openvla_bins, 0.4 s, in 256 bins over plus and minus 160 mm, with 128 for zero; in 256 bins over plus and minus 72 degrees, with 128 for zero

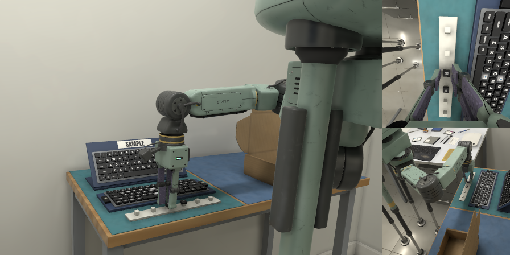R -57 185 834, -5 98 17, -53 -17 83, 24. Camera 352, 5 -98 -17

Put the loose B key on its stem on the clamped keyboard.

128 128 128 128 131 128 20
